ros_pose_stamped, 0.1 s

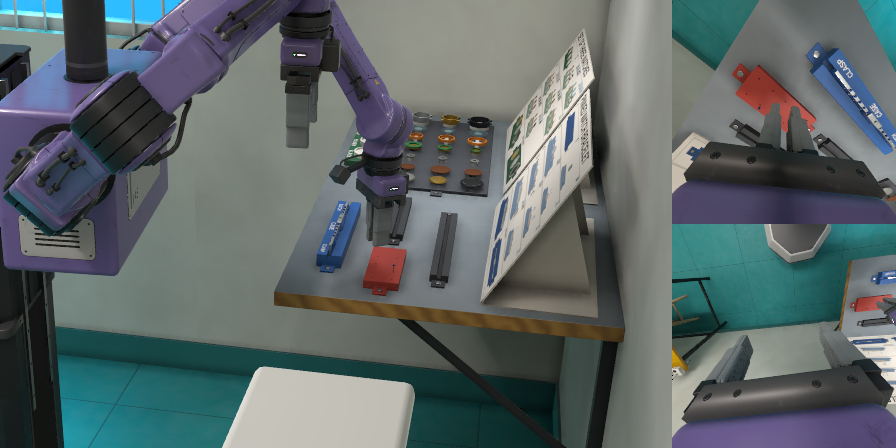R 387 -173 391, 0 0 -100, 0 100 0, 94. L 484 204 69, 0 1 -100, -48 88 1, 14. Base. Camera 530 -1562 868, -6 91 -40, 100 8 3
right_pose: {position: {x: 0.3869, y: -0.1728, z: 0.3915}, orientation: {x: 0.000, y: -1.000, z: 0.000, w: 0.000}}
right_gripper: {position: 0.0940}
left_pose: {position: {x: 0.4842, y: 0.2036, z: 0.0692}, orientation: {x: 0.248, y: -0.969, z: -0.004, w: 0.001}}
left_gripper: {position: 0.0142}
base: {forward: 0.0000, left: 0.0000, turn_left: 0.000}

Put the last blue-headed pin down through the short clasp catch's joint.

right_pose: {position: {x: 0.3870, y: -0.1729, z: 0.3913}, orientation: {x: 0.000, y: -1.000, z: 0.000, w: 0.000}}
left_pose: {position: {x: 0.5052, y: 0.1922, z: 0.0680}, orientation: {x: 0.506, y: -0.863, z: 0.001, w: 0.001}}
base: {forward: -0.0001, left: 0.0000, turn_left: 0.000}
